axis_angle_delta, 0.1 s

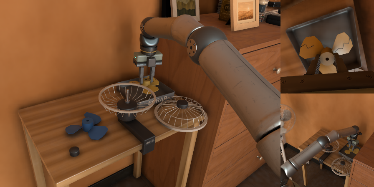R 734 -199 75, 0 0 -100, -28 -96 0, 35. Camera 34 387 521, 68 -54 -49, -60 -80 6

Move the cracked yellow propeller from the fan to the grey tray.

position: 0.0 0.0 -0.1; gripper: 2.5
